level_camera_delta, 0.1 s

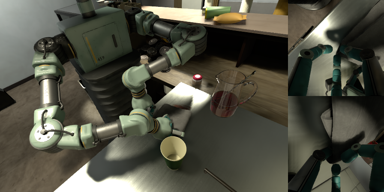R 52 594 378, 57 77 28, 68 -63 38, 11, tips 0 3 145, 16 10 108, -17 10 108. L -70 568 455, 9 99 -7, 83 -4 56, 17, tips 0 18 147, 15 -8 146, -14 -5 146. Camera 1519, -10 68 73, 99 15 0

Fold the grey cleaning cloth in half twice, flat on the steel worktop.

R500506501500503505511t500478509i500499500m500500500 L506518494502501500503t500500499i500500500m497494501
